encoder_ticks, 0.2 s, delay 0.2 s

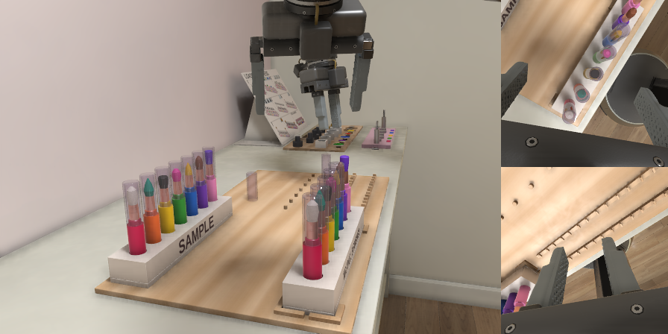R joints 109 53 -118 115 -72 15 7, 431 -350 168, -14 11 -98, -60 -80 -1, 36. L joints 109 31 -102 123 -54 7 106, 456 77 259, 7 -42 -90, -98 -17 0, 110. Torso joints 780. Base. Camera 424 650 315, 18 -95 -24, -98 -18 -4
3286,2654,706,3359,1227,2219,2128,36,3291,2397,887,3449,1429,2122,3255,110,780,0,0,2048

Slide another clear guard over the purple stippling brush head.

3293,2760,656,3292,1215,2119,1937,36,3292,2396,887,3448,1429,2123,3255,110,780,0,0,2048
